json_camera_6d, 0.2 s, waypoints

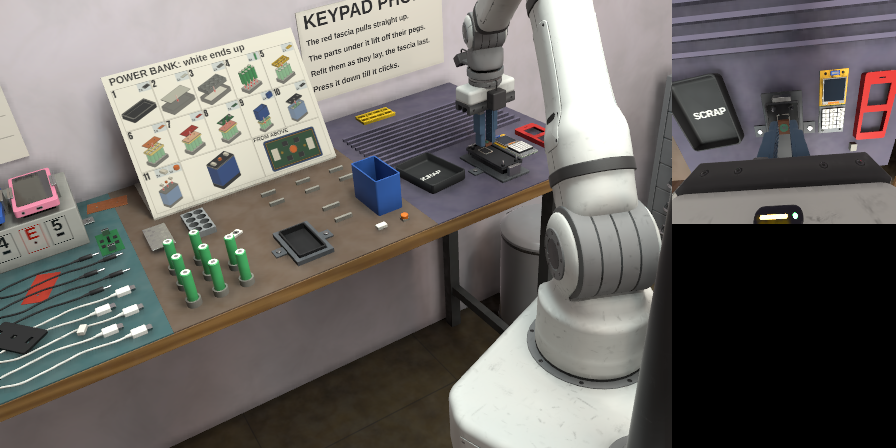R 307 -176 1327, 13 83 54, 88 -35 33, 15. Base. Camera 648, -12 -84 -53
{"arm": {"position": [0.307, -0.176, 1.327], "rotation": [-0.458, -0.429, 0.778, 0.879, -0.346, 0.327], "gripper": 0.015}, "base": [0.000, 0.000, 0.000]}

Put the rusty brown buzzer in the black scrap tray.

{"arm": {"position": [0.305, -0.185, 1.322], "rotation": [-0.457, -0.427, 0.780, 0.880, -0.344, 0.327], "gripper": 0.011}, "base": [0.000, 0.000, 0.000]}
